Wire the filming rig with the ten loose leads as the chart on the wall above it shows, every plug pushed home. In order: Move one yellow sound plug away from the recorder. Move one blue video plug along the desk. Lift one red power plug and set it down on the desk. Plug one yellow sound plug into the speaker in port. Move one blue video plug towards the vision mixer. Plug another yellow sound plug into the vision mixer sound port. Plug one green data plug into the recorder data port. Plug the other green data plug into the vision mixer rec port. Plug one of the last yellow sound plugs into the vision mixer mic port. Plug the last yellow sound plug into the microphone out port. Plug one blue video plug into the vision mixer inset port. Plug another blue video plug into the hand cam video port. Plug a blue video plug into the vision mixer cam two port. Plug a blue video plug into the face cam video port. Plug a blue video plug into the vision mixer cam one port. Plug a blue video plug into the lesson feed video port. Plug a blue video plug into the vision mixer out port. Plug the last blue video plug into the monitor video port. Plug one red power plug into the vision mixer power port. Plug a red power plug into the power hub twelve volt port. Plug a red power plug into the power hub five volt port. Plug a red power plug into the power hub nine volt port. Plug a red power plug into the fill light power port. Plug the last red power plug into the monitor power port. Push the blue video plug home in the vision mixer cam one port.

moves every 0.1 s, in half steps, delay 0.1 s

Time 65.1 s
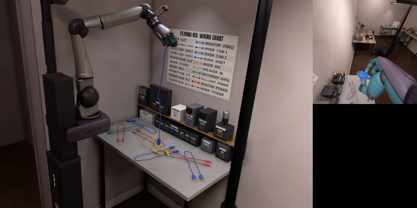C520 R523548596547586521540500409006t518532608i518561608m507544563r490541557l480538554e403528585

R494562431494516515500
R494560439495514513500
R495564450496510509500
R496564458496508507500
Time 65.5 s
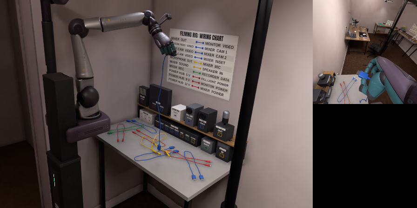C520 R521558585542590515533501406006t518532608i518561608m507544563r490541557l480538554e403528585

R497566469499506506500e498500508
R501568480e503500507
R515570497500498502500
R531578516500490502500
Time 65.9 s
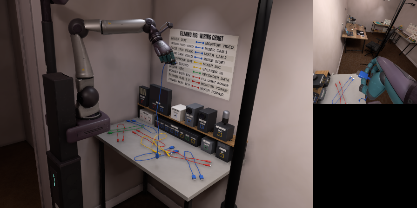C520 R521569581539591513530501405006t518532608i518561608m507544563r490541557l480538554e403528586

R555590536500480502500
R578606551500470500500
R596620555500464500500
R607630552500462500500
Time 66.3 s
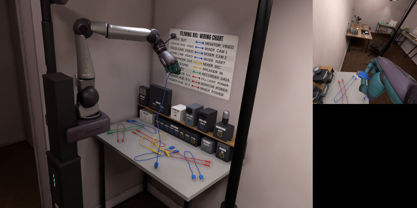C520 R530583586537591516540500408006t518532608i518561608m507544563r490541557l480538554e410528581

R607636533500460498500
R604642510500460498500e631532430
R590644474500458498500e613536432
R577646442500458498500e597540428
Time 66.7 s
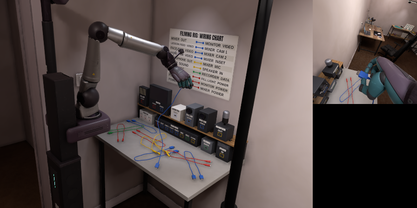C520 R546604591533592523558500418006t518532608i518561608m507544563r490541557l480538554e431530570

R557646413500460498500e577542428
R539646396500460498500e565544423
R522646382500464498500e554548420
R509644375500464498500e549552415
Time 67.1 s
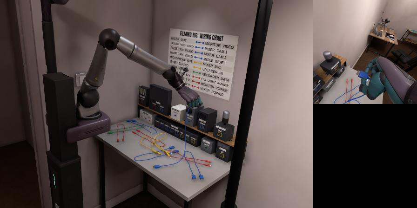C520 R556627579527591530574500433006t518532608i518561608m507544563r490541557l480538554e445537558

R499642372500466500500
R491640371500466500500
R478640376500466500500
R461638384500464498500e504598361
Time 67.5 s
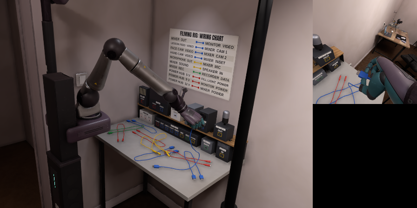C520 R556649561521591535585501448006t518532608i518561608m507544563r490541557l480538554e452545545

R441632408500464498500e480608349
R426624429500462498500e449632332
R418620462500462498500e454616370
R415622492500462498500e488580429
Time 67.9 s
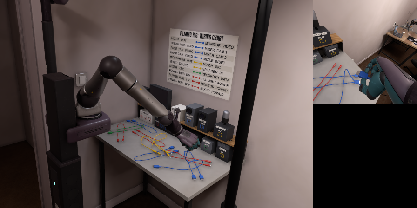C520 R548670546513591538594501466006t518532608i518561608m507544563r490541557l480538554e452561523

R419632522500462498500e540548489
R426644544500462500500e585538530
R436650555500462500500e602554536
R450648554500466500500e593578524
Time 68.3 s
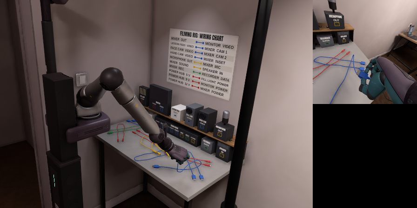C520 R535691549506591541599500486006t518532608i518561608m507544563r490541557l480538554e454572515

R463630545500472500500
R476606533500480500500
R485576521
R493550513498494500500
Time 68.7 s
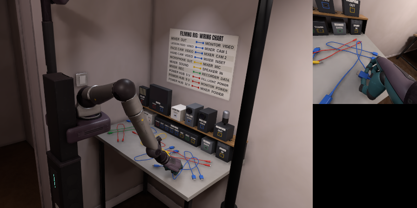C520 R530711556499591541600500501006t518532608i518561608m507544563r490541557l480538554e466584518

R497528505
hold
hold
R498500501
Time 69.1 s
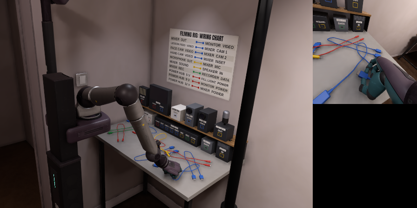C520 R529716557499591541600500503006t518532608i518561608m507544563r490541557l480538554e469590518

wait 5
R499498504
hold
hold
hold
